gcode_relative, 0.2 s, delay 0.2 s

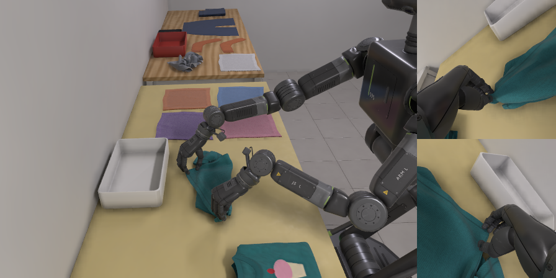R 696 -68 20, 0 0 -100, 91 41 0, 25, tips 15 27 124, 21 67 125, 4 67 125, -13 67 122, -27 69 109. L 595 191 42, 7 1 -100, -99 -14 -7, 0, tips 14 -42 125, 23 -54 127, 3 -48 125, -13 -47 122, -27 -49 109. Base. Camera 634 998 823, 0 -85 -53, -100 2 -3

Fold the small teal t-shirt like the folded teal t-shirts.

T1 G91 G1 X-0.5 Y-0.5 Z-1.7 A0.0 B0.0 C0.0 S25.2
T2 G91 G1 X-0.4 Y0.1 Z0.3
